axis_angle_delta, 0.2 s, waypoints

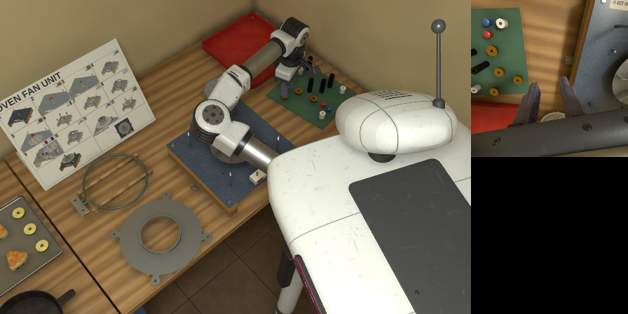R 683 -59 181, 0 0 -100, -68 73 0, 29. Base. Camera -236 426 1311, 53 -18 -83, -32 -95 0

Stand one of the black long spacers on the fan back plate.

position: 7.8 -11.1 -4.0; rotation: -0.01 -0.01 1.00 29.4
base: 0.0 0.0 0.0
